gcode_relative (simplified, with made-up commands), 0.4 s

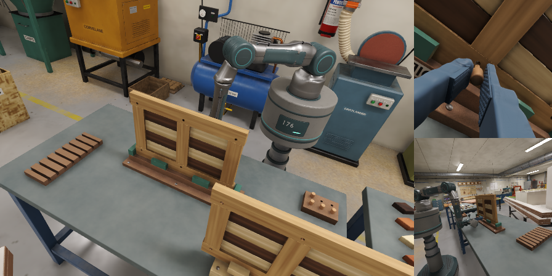R 586 -373 848, 100 -8 2, -8 -93 37, 14. Base. Camera 1249 -82 1535, -74 -24 -63, -39 92 10

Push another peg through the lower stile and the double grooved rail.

G91 G1 X6.3 Y0.0 Z0.6 A0.1 B0.1 C0.5 S0.3
